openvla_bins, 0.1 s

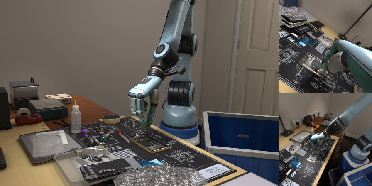R 23 99 916, 2 100 9, -77 8 -63, 0, tips 18 43 148, 19 66 150, 8 52 80, -12 50 71, -25 48 65. Camera 361, 2 -98 -21

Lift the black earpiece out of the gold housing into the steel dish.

121 125 138 127 138 130 0 128 128 128 128 128 128 128 128 128 128 128 128 128 128 128
